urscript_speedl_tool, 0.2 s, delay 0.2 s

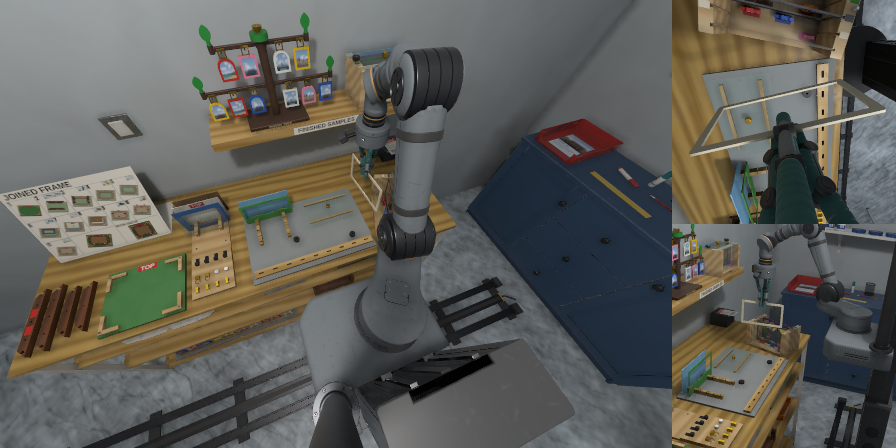R 105 574 581, 0 100 -1, 83 0 -56, 7. Camera 863, 0 84 54, 100 0 0

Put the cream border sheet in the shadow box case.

speedl(in_tool([0.155, 0.093, 0.043, 0.01, 0.01, 0.70]), a=5)
rq_move(255)
